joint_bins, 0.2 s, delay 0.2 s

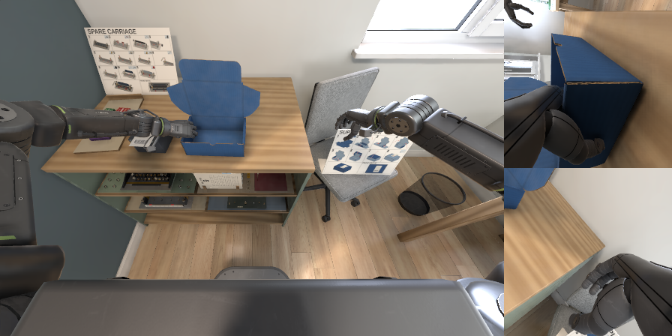R joints 60 72 -61 109 63 -49 25, 557 -309 942, 17 4 -98, 95 26 18, 36, tips 13 15 104, 18 63 105, 3 63 105, -11 63 102, -23 65 91. L joints 102 42 -143 74 16 24 25, 644 256 846, 64 1 -77, 1 100 2, 10, tips 14 -23 104, 18 -46 105, 7 -47 104, -11 -47 101, -22 -47 91. Torso joints 679. Base. Head 0 54. Camera 127 -1 1339, 58 0 -82, 0 -100 0

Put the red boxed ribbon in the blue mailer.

128 128 128 128 128 128 128 114 128 128 128 128 128 128 128 128 128 128 128 128 128 128 128 135 138 132 147 112 109 126 115 128 128 128 128 126 128 127 124 128 128 124 128 129 125 128 128 128 128 128 128 128
